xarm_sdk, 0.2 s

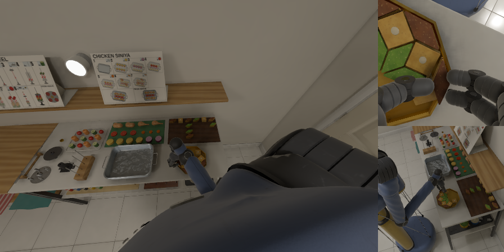R 477 -150 53, -1 1 -100, 10 100 0, 15, tips 0 -21 158, 15 17 160, -15 17 161. Base. Head -29 52. Camera 119 -40 950, 54 -30 -78, -48 -88 0
arm.set_servo_cartesian([476.5, -149.8, 52.9, 179.7, -0.4, 174.5])
arm.set_gripper_position(85)
arm.move_thumb(0.0, -20.7, 158.4)
arm.move_index(15.2, 16.7, 160.2)
arm.move_middle(-15.2, 17.3, 160.5)
base.move(0.0, 0.0, 0.0)
head.move(-28.7, 51.5)

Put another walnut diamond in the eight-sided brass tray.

arm.set_servo_cartesian([477.0, -149.4, 40.7, 179.7, -0.3, 174.5])
arm.set_gripper_position(3)
arm.move_thumb(0.0, -16.1, 155.8)
arm.move_index(15.2, 14.1, 158.6)
arm.move_middle(-15.2, 12.5, 158.1)
head.move(-28.6, 51.6)
